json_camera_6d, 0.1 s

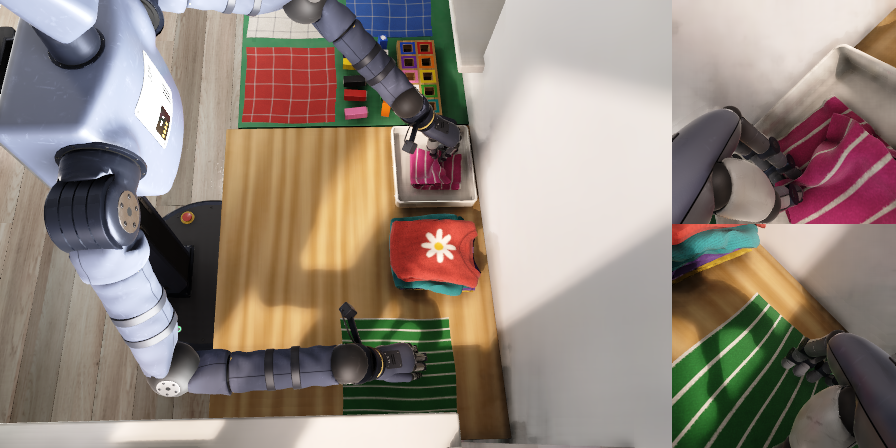R 121 293 1153, -1 37 93, 99 -16 7, 84, tips 15 -2 125, 21 96 126, 4 96 125, -12 97 121, -27 96 107. L 266 -175 1366, 3 37 93, -99 -13 8, 2, tips 15 -36 126, 22 -52 126, 4 -52 127, -13 -47 122, -28 -49 109. Base. Camera 1985, 1 -37 -93
{"right": {"position": [0.121, 0.293, 1.153], "rotation": [-0.172, -0.915, 0.364, 0.985, -0.158, 0.070], "gripper": 0.084, "thumb": [0.015, -0.002, 0.125], "index": [0.021, 0.096, 0.126], "middle": [0.004, 0.096, 0.125], "ring": [-0.012, 0.097, 0.121], "little": [-0.027, 0.096, 0.107]}, "left": {"position": [0.266, -0.175, 1.366], "rotation": [-0.147, 0.919, -0.366, -0.989, -0.126, 0.081], "gripper": 0.002, "thumb": [0.015, -0.036, 0.126], "index": [0.022, -0.052, 0.126], "middle": [0.004, -0.052, 0.127], "ring": [-0.013, -0.047, 0.122], "little": [-0.028, -0.049, 0.109]}, "base": [0.000, 0.000, 0.000]}

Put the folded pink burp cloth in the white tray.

{"right": {"position": [0.121, 0.293, 1.153], "rotation": [-0.174, -0.915, 0.364, 0.985, -0.160, 0.069], "gripper": 0.083, "thumb": [0.015, -0.002, 0.125], "index": [0.021, 0.096, 0.126], "middle": [0.004, 0.096, 0.125], "ring": [-0.012, 0.097, 0.121], "little": [-0.028, 0.098, 0.106]}, "left": {"position": [0.266, -0.175, 1.367], "rotation": [-0.148, 0.919, -0.367, -0.989, -0.127, 0.082], "gripper": 0.000, "thumb": [0.019, -0.073, 0.107], "index": [0.019, -0.030, 0.116], "middle": [0.005, -0.042, 0.121], "ring": [-0.013, -0.048, 0.122], "little": [-0.028, -0.049, 0.109]}, "base": [0.000, 0.000, 0.000]}
